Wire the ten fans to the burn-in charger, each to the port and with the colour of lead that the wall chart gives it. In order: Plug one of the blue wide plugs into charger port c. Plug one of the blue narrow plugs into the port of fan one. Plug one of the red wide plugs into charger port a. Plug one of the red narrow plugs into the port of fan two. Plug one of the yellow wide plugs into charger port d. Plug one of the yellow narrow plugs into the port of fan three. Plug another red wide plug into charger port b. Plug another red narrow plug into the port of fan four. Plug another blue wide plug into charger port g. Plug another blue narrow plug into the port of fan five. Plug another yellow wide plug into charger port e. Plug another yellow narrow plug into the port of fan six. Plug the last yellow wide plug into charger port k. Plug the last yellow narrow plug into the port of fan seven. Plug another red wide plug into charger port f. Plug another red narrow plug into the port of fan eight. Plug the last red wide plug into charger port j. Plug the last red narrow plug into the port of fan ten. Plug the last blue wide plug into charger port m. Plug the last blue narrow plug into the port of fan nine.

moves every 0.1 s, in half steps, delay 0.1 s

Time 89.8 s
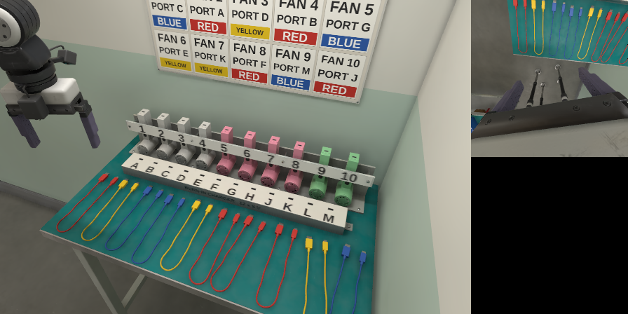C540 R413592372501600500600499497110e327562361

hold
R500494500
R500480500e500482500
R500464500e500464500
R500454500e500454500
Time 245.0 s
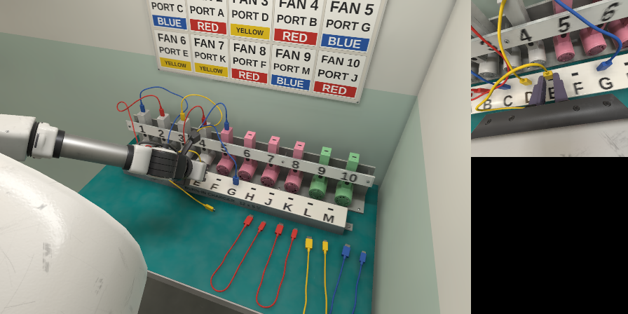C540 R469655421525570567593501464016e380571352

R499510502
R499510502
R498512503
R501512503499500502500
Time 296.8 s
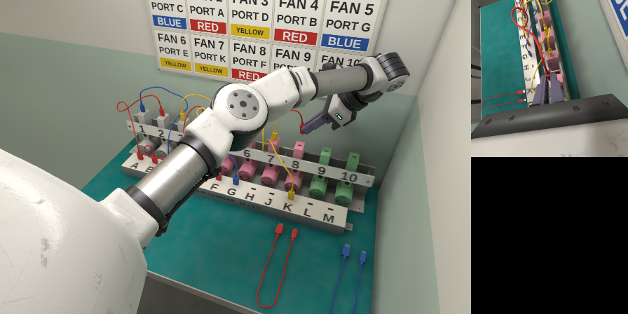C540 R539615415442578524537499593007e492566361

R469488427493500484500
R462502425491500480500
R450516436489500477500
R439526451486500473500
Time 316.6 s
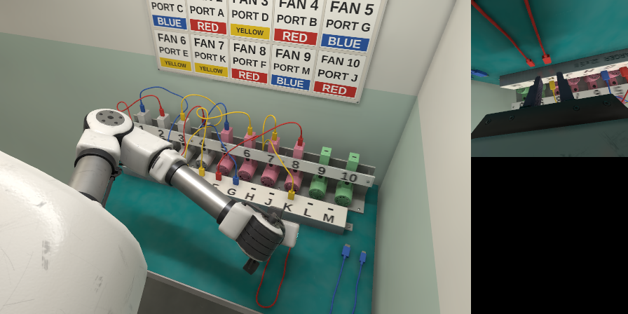C540 R522657374527569568407500536029e431592379

R501514505
R504530509499500502500
R507546516e513520498
R509552520e512518500
R507542516
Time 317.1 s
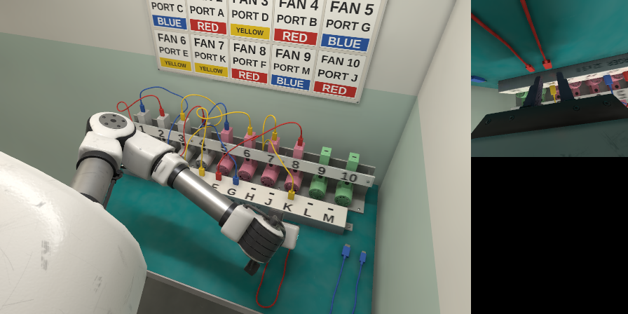C540 R523663377526569567407500536029e432595379

R503524507
R501508503
hold
hold
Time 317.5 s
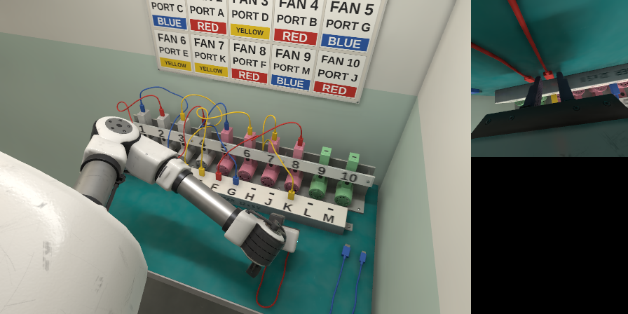C540 R523668378526569567407500536029e433597379

R500500500499498502471
hold
R501500498500500500500
R500500500
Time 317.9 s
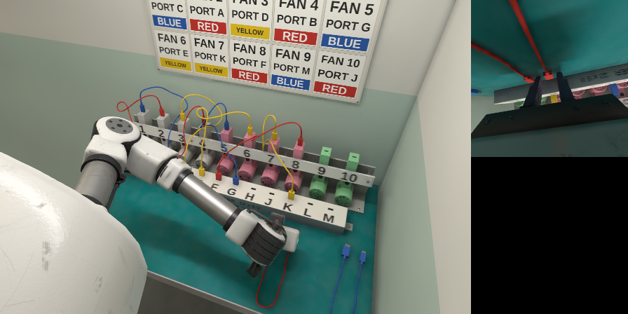C540 R523668378525570567407499536029e433597379

hold
hold
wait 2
R500484500501504503500
R499466502504510509500
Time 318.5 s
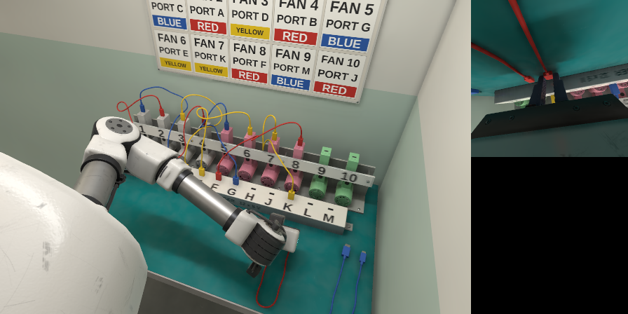C540 R523668378526569567407499536016e433596379

R496446502509524524500
R495438504514538539500
R491446504520556555500e516380493
R488460504526570565500e521372485
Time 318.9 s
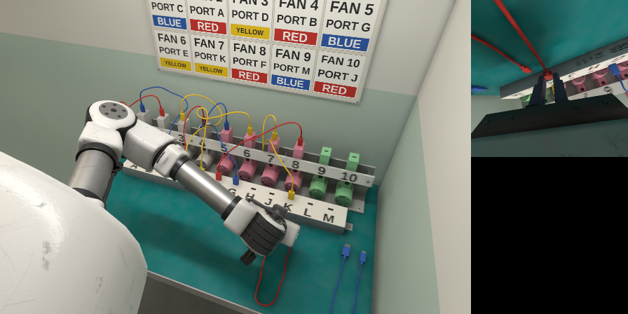C540 R523657379525570567418479553016e434579378

R484470507528576573500e521382478
R484474507527578575500e497434482
R486480508527578575500e477474491
R485484512528578573500e470494496
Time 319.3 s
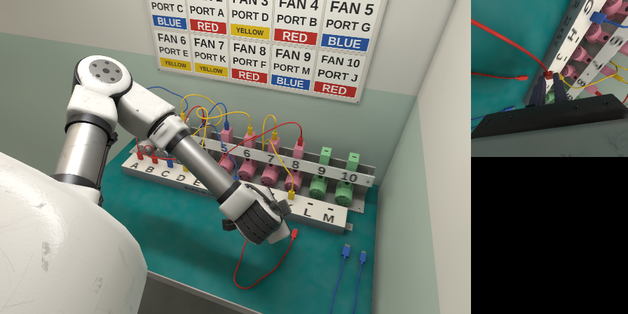C540 R520651380526570567476437574016e434563375

R487490513528578573500e474500496
R488496516530578574500e473502498
R490500517528578576500e480498497
R489498519528578576500e475504499
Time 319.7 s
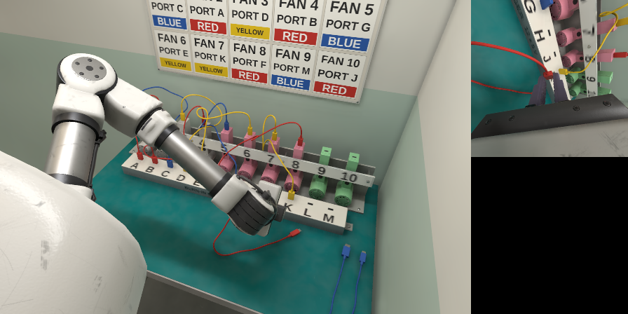C540 R517649383526569567549431553016e430563374

R489498519528578576500e472506499
R489500522528578573500e476504497
R500504535529576572500e487502499
R508508552527572568500e496500500
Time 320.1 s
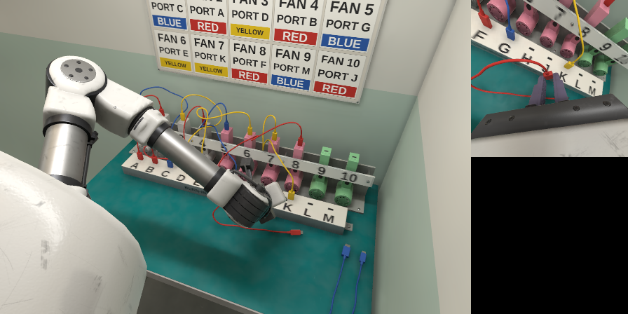C540 R515649387526570567593464501016e425563374

R518516563519556554500e512494500
R521518562513538536500e514504504
R518516546507520519500e507522507
R511512528e498532508
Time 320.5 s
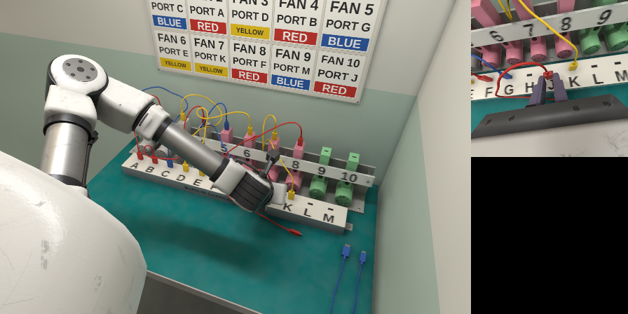C540 R519652399526570567594499465016e427565375

R504506512
R501502503
hold
hold
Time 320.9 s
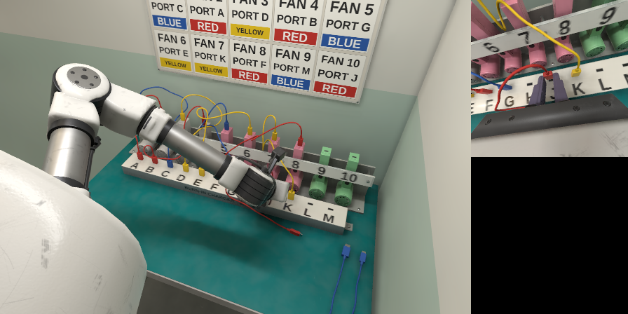C540 R519653401526570567593500464016e427567375

R500504500499500502500
R500508500
R500512500498502503500
R500512500
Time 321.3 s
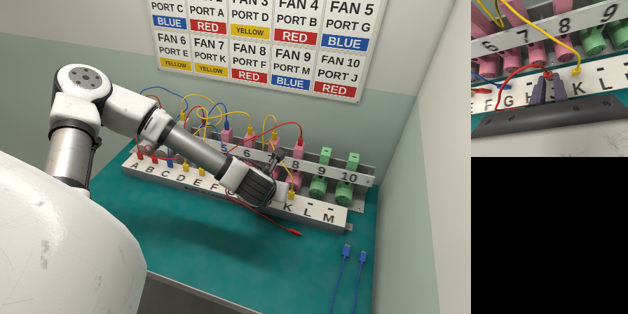C540 R519655401525571566593501463016e427568376

R500512500
R500510500
R499510502
R499512502
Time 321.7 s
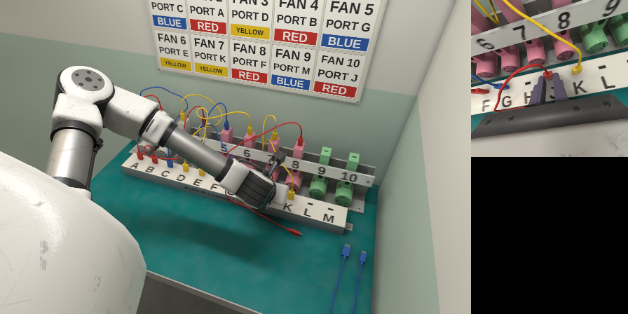C540 R519656401525571566593501463016e428569376

R501512503
R503514502
R503512502
R501514503
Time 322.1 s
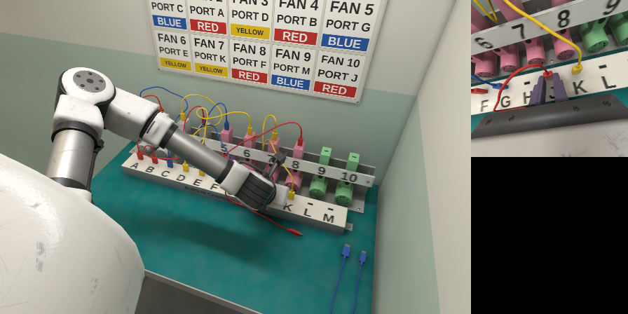C540 R520657401525570566593502463016e428570376

R501516503
R500520504
R501524505
R501522505
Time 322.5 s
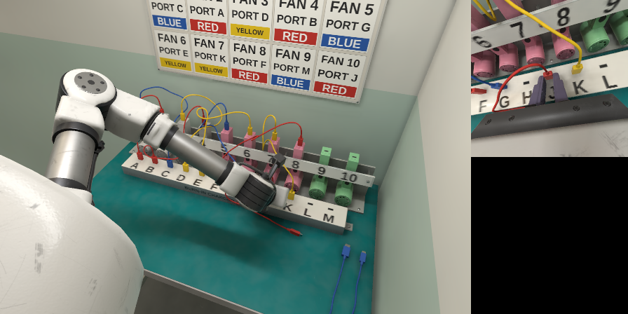C540 R520658402526570567593501463016e428571376

hold
R501518503496500502500
R499510502
R498500499
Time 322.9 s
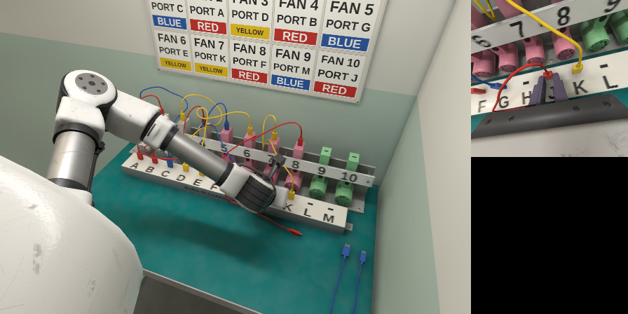C540 R520658402526570567593501463016e428571376

hold
hold
R499500497500500500514
hold
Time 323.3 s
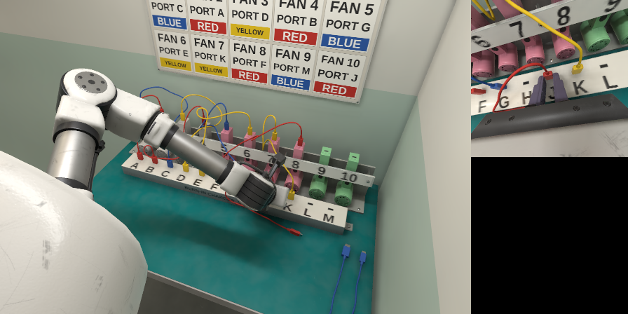C540 R520658402525571566593501463016e428570376

R499498497499500502500
hold
hold
hold
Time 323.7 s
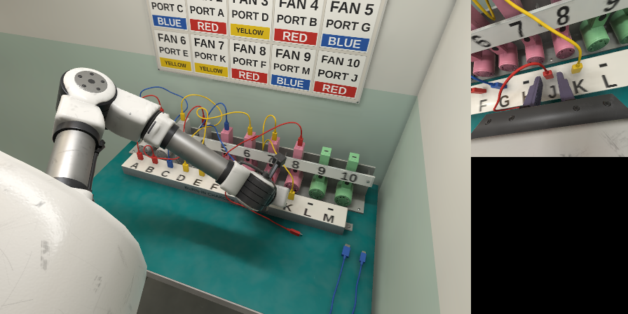C540 R520658401525571566593502463030e428570376

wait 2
R497492493
R493482484
R489468468492494498500
R486460454483486497497
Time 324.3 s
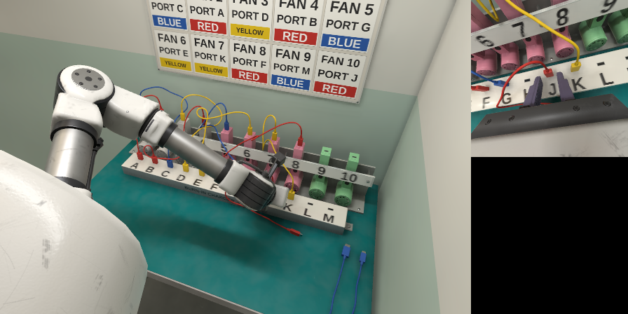C540 R518654398524572565593501464030e427567375

R484462441463470499500
R486470438444456499500
R494480438433444492500
R501490442432438482500
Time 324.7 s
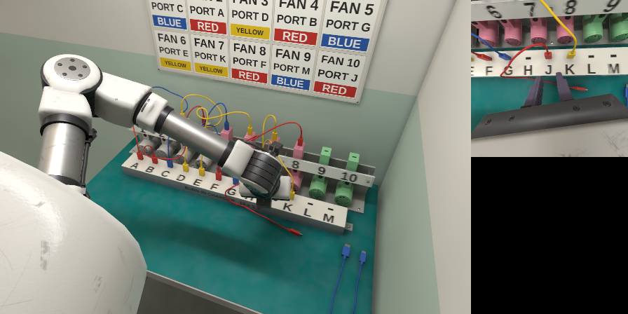C540 R516648386512590542599490493027e425563374

R510500457434436466500
R518506471439438451500
R523510481439440442500
R525510482436440440500
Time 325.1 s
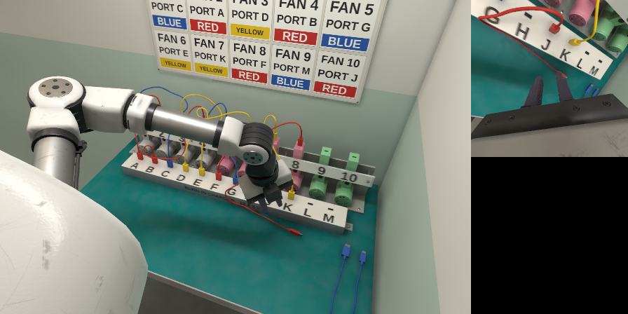C540 R519649379530595509585469543027e412578373

R526510485430444446500
R527512486430448450500e438638464
R528520489437456454500
R527528493450464460500
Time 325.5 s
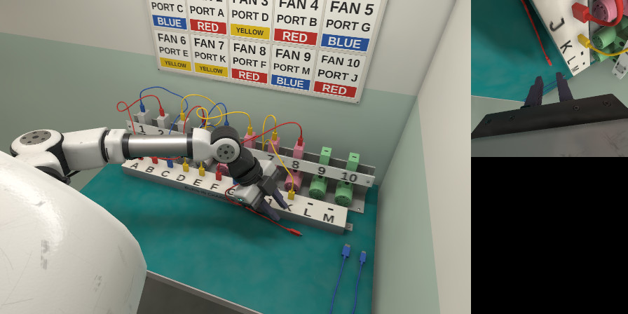C540 R524651376563576485550475583027e398604367

R523528497469474470500
R516524500485484479500
R509514501495492490500
hold
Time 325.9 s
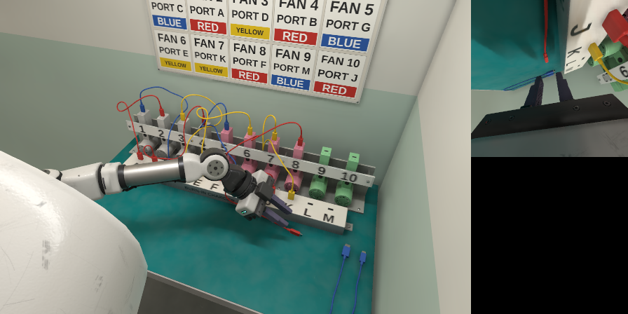C540 R527656376576562483535481592027e395618361

hold
hold
R508514498
R516530496
R524546496
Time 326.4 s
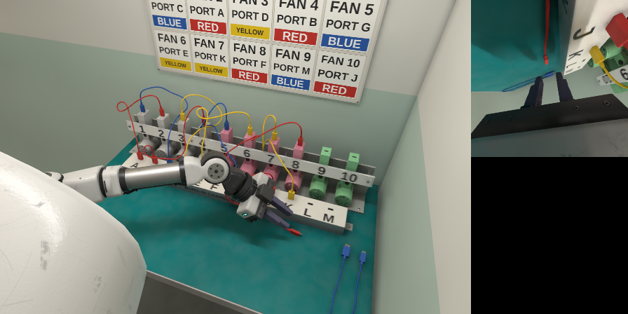C540 R529659376576562483535481592027e397619361

R525550497
R520540498
R513524498
hold
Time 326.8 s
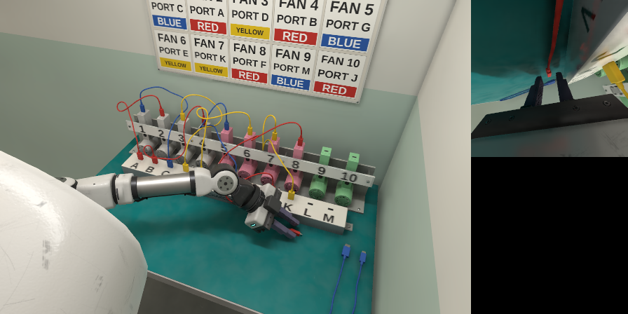C540 R533667375576562483535481592027e401623362

hold
hold
R500500500500502500473
hold
hold
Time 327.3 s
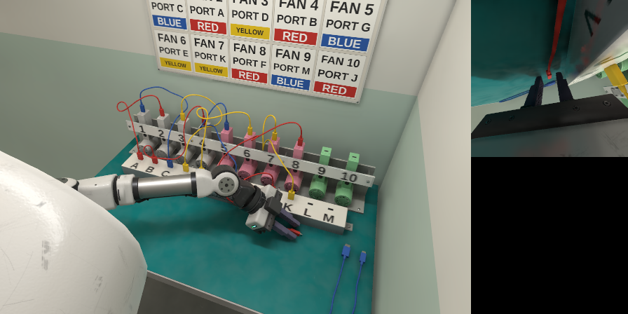C540 R533667375576562483536481591027e401623362

hold
hold
hold
hold
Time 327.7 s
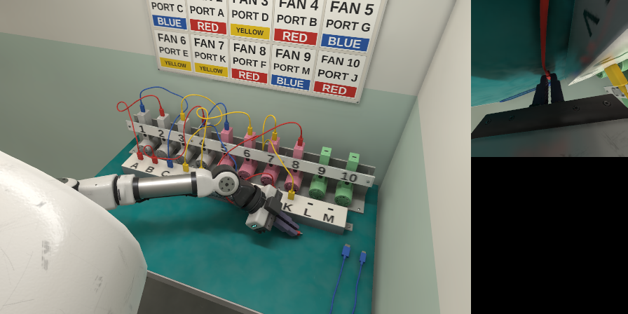C540 R533667375576562483536481591007e401623362

hold
R499484502501496503500
R501466503499488506500
R502442504492476516500
R503430502482464526500e519414538
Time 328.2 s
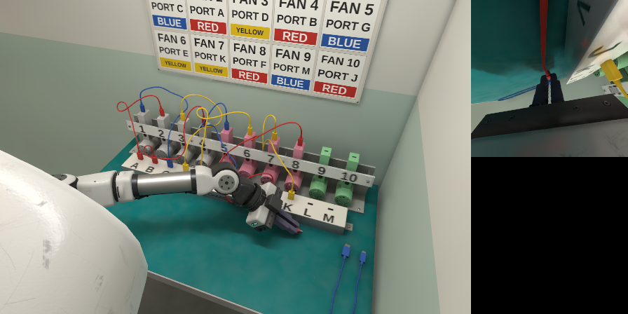C540 R533664375576564485533482593007e401620363

R505428499469448540500e540400546
R508438495458436549500
R510444495455424554500
R510446495459416555500
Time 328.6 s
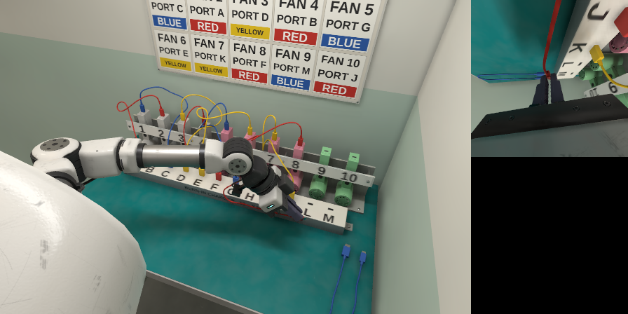C540 R535649375557582495495510599007e413595374

R509444494467410555500
R510442492474408554500
R509440494482406552500
R510440495489404549500
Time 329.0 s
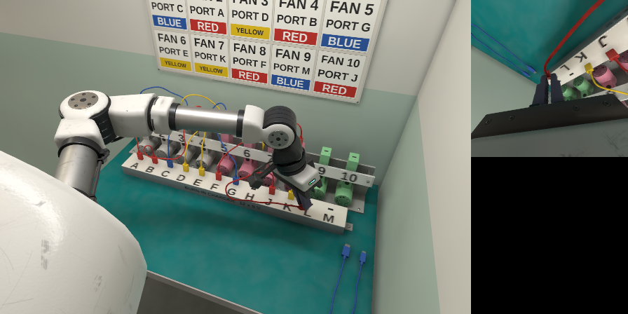C540 R537637374525597500433517573007e435574378

R515442502490402539500
R524446510488402523500
R536454525478404501500
R551460536469404481500
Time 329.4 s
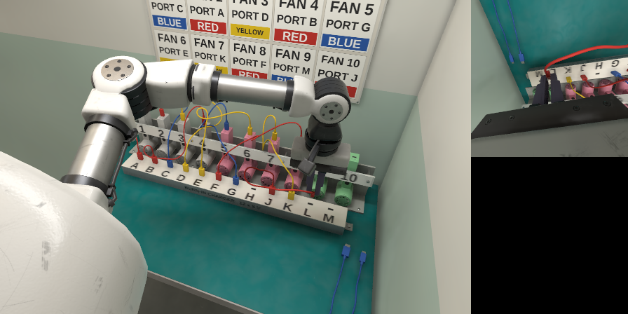C540 R541626375501600499401502513007e449563375

R557462544461404472500
R560462548454406472500
R561464554449410476500
R563466557448416478500
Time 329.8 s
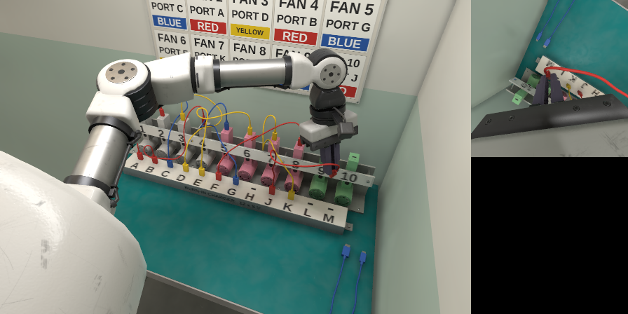C540 R552618384526594479416512447007e448569377

R567476571455428477500
R568488584467438477500
R561506584482454480500
R549522572492466483500
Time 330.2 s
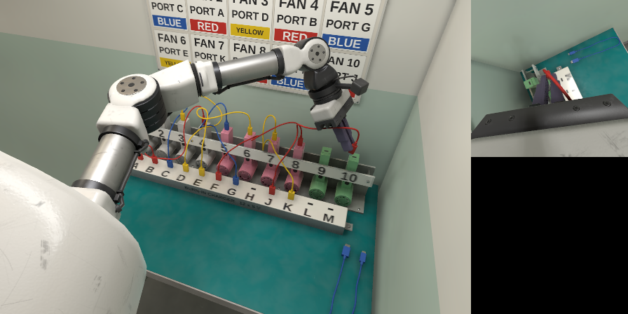C540 R565614399552581472453500412007e453576378

R532538550497482489500
R516546531500492496500
R508542514
R502530508
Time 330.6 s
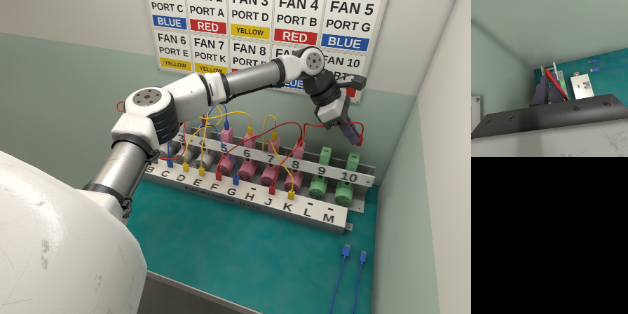C540 R571620408560577477463500407007e456581378

R501514503
hold
hold
R500504500
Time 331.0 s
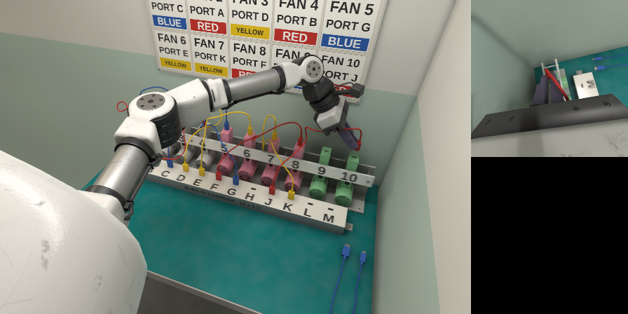C540 R571624409560577477463501407007e457583378

R500508500498500499500
R500514500497498498500
R500518500498498496500
R500516500
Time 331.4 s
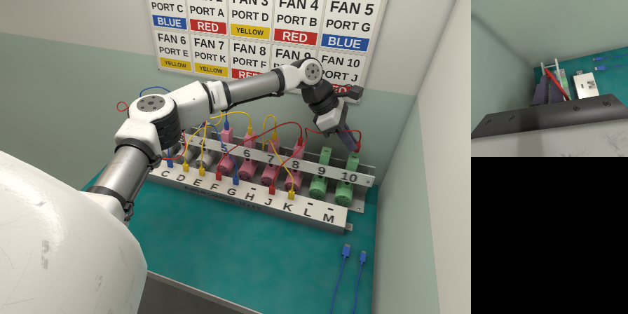C540 R571626409561576477464500407007e456585378

R500512500
R500510500
R500510500
R498512499
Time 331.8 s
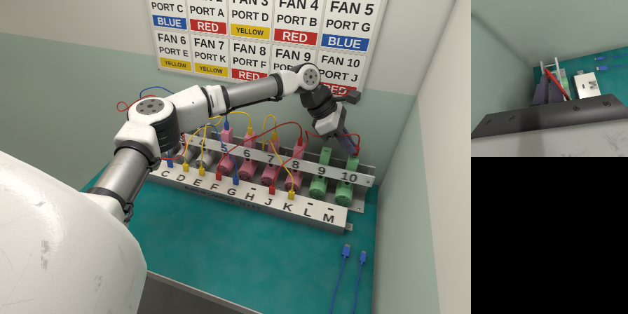C540 R571628409562575477464501407007e456586378

R498514499
R501514498
R504516498499500502500
R504518498
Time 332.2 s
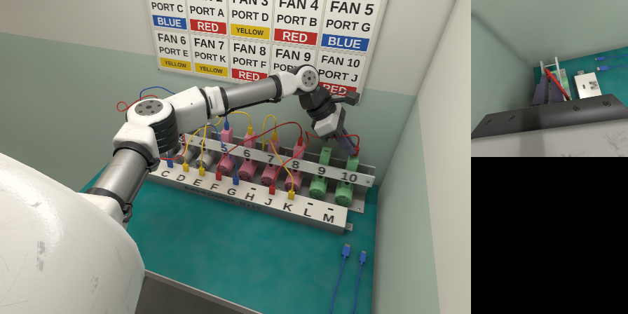C540 R571629409562575477465501407007e455587378

hold
hold
R504520498
R504524498
R505526499
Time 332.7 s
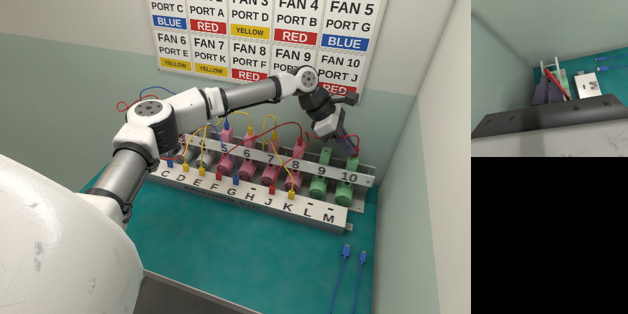C540 R571629409563574477465501406007e455587378

R507526497
hold
R504518498
R503510499
R501502498
